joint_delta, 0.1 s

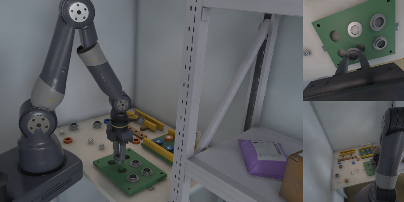R joints 37 27 124 1 29 -19, 284 -164 877, 1 1 -100, -31 -95 -1, 31. Torso joints 515. Base. Camera -501 -753 1481, 81 47 -36, 52 -85 5

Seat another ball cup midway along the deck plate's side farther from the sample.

R543526492491481464469 B500500500
